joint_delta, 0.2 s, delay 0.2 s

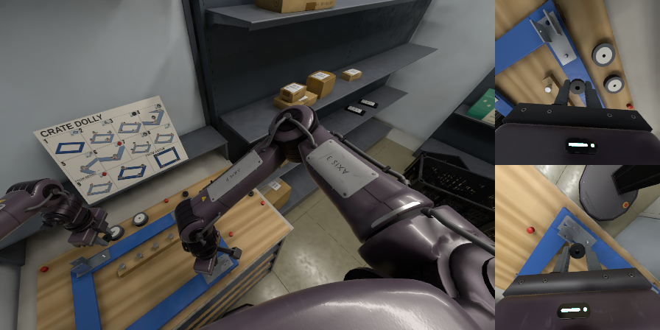R joints 88 3 -122 101 -59 -8 -55, 335 22 129, 0 0 -100, -88 47 0, 29. L joints 69 48 -87 65 -72 -8 0, 538 364 129, 0 0 -100, 96 -27 0, 28. Torso joints 921. Base. Camera 132 -24 791, 63 -23 -74, -34 -94 0

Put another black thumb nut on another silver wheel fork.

R483430475455526504381471 L451525558486501481753472 B500500500
